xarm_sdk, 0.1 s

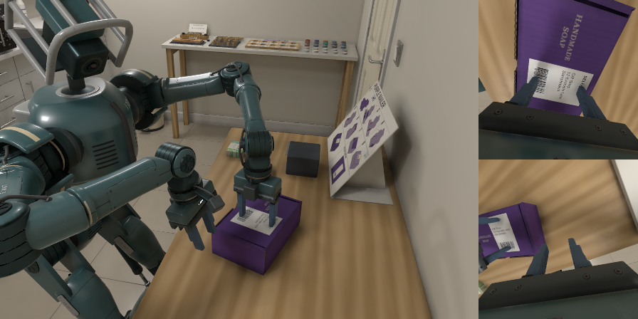R 421 -140 146, 19 15 -97, -16 -97 -18, 40. L 491 31 92, 3 -1 -100, 98 -19 3, 76. Base. Camera 688 -717 706, -27 82 -50, 95 32 1
right.set_servo_cartesian([420.7, -140.5, 146.2, -169.2, -9.4, -11.1])
right.set_gripper_position(309)
left.set_servo_cartesian([490.8, 30.7, 92.3, 178.1, 0.4, 79.2])
left.set_gripper_position(586)
base.move(0.0, 0.0, 0.0)

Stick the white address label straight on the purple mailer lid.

right.set_servo_cartesian([421.6, -140.5, 146.1, -169.2, -9.4, -11.1])
left.set_servo_cartesian([486.5, 32.3, 117.0, 177.6, 0.5, 79.2])
left.set_gripper_position(589)
